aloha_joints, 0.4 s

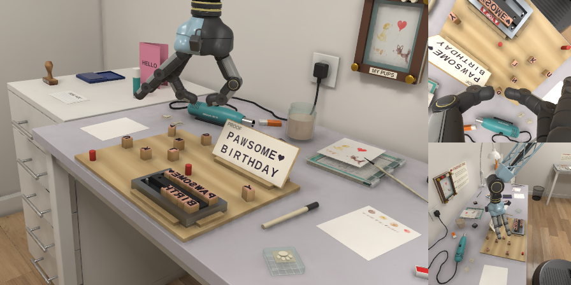R joints 38 41 40 110 -38 43 -99, 671 -82 132, -1 0 -100, -54 84 1, 18, tips 0 -22 158, 30 125 157, 0 19 160, -30 124 157. Torso joints 477. Base. Camera 75 -712 399, 66 65 -38, 72 -70 5
[0.662, 0.713, 0.693, 1.922, -0.655, 0.759, -1.734, 0.12, 0.000, -0.022, 0.158, 0.030, 0.125, 0.157, 0.000, 0.019, 0.160, -0.030, 0.124, 0.157, 0.477, 0.000, 0.000, 0.000]

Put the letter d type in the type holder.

[0.624, 0.889, 0.769, 1.799, -0.836, 0.820, -2.214, 0.12, 0.000, -0.022, 0.158, 0.030, 0.125, 0.157, 0.000, 0.019, 0.160, -0.030, 0.124, 0.158, 0.477, 0.000, 0.000, 0.000]
